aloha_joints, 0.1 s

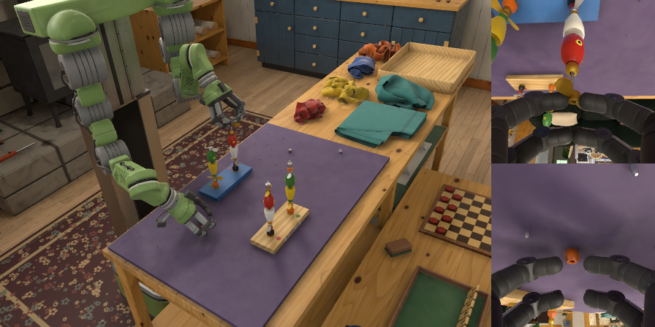R joints 21 -19 44 85 79 -120 -116, 495 -193 831, 35 52 -78, -82 57 1, 18, tips 18 -16 130, 18 17 131, -18 17 130, -18 -17 130. L joints -34 -48 79 108 27 -128 -24, 423 63 1025, 63 -5 -77, 7 100 0, 8, tips 18 12 131, 18 -12 132, -18 -7 130, -18 7 130. Torso joints 661. Base. Camera 1180 -847 1679, -52 64 -57, 81 59 -7
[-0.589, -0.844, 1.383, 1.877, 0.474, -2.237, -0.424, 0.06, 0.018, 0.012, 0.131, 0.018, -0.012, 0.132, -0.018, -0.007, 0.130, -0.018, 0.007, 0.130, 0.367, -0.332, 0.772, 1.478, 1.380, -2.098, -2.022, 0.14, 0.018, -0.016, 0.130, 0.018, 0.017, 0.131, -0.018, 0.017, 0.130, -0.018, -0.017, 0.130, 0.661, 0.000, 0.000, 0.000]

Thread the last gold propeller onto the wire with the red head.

[-0.588, -0.843, 1.357, 1.884, 0.460, -2.212, -0.436, 0.00, 0.018, 0.011, 0.130, 0.018, -0.008, 0.130, -0.018, -0.006, 0.129, -0.018, 0.005, 0.129, 0.366, -0.325, 0.749, 1.472, 1.361, -2.070, -2.051, 0.08, 0.018, -0.012, 0.130, 0.018, 0.012, 0.131, -0.018, 0.012, 0.130, -0.018, -0.012, 0.130, 0.661, 0.000, 0.000, 0.000]
